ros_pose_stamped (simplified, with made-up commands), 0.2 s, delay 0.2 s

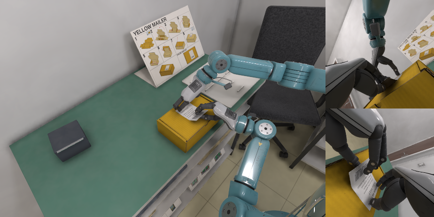R 675 30 893, 38 4 -92, 2 100 6, 36, tips 14 21 124, 21 72 125, 4 72 125. L 590 24 900, 78 25 -57, -54 -19 -82, 6, tips 11 -38 123, 21 -57 125, 6 -61 125. Base. Camera 317 458 1471, 52 -45 -73, -70 -71 -6
right_pose: {position: {x: 0.6755, y: 0.0299, z: 0.8934}, orientation: {x: 0.018, y: 0.981, z: 0.026, w: 0.193}}
right_gripper: {position: 0.0357}
right_thumb: {thumb_x: 0.0139, thumb_y: 0.0213, thumb_z: 0.1239}
right_index: {index_x: 0.0211, index_y: 0.0718, index_z: 0.1251}
right_middle: {middle_x: 0.0039, middle_y: 0.0722, middle_z: 0.1249}
left_pose: {position: {x: 0.5900, y: 0.0241, z: 0.8999}, orientation: {x: -0.721, y: 0.517, z: -0.277, w: 0.369}}
left_gripper: {position: 0.0063}
left_thumb: {thumb_x: 0.0114, thumb_y: -0.0375, thumb_z: 0.1235}
left_index: {index_x: 0.0209, index_y: -0.0567, index_z: 0.1251}
left_middle: {middle_x: 0.0060, middle_y: -0.0609, middle_z: 0.1252}
base: {forward: 0.0000, left: 0.0000, turn_left: 0.000}

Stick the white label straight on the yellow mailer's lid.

right_pose: {position: {x: 0.6760, y: 0.0291, z: 0.8901}, orientation: {x: 0.018, y: 0.981, z: 0.028, w: 0.192}}
right_gripper: {position: 0.0361}
right_thumb: {thumb_x: 0.0165, thumb_y: 0.0214, thumb_z: 0.1245}
right_index: {index_x: 0.0211, index_y: 0.0725, index_z: 0.1251}
right_middle: {middle_x: 0.0039, middle_y: 0.0718, middle_z: 0.1249}
left_pose: {position: {x: 0.5903, y: 0.0239, z: 0.9000}, orientation: {x: -0.721, y: 0.517, z: -0.277, w: 0.369}}
left_gripper: {position: 0.0336}
left_thumb: {thumb_x: 0.0169, thumb_y: -0.0191, thumb_z: 0.1235}
left_index: {index_x: 0.0209, index_y: -0.0668, index_z: 0.1251}
left_middle: {middle_x: 0.0046, middle_y: -0.0674, middle_z: 0.1251}
base: {forward: 0.0003, left: 0.0001, turn_left: 0.000}
